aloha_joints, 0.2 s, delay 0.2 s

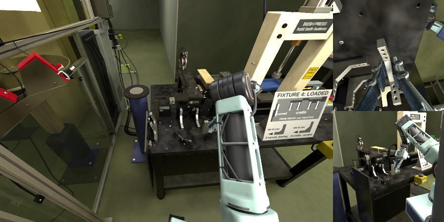R joints -15 55 -44 76 -124 -95 26, 545 39 64, -26 51 -82, -89 -46 0, 13. Torso joints 265. Base. Camera 2 156 610, 74 19 -65, 25 -97 0
[-0.269, 0.968, -0.775, 1.332, -2.166, -1.663, 0.452, 0.10, 0.265, 0.000, 0.000, 0.000]

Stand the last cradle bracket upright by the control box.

[-0.205, 0.954, -0.804, 1.385, -2.049, -1.598, 0.609, 0.00, 0.265, 0.000, 0.000, 0.000]
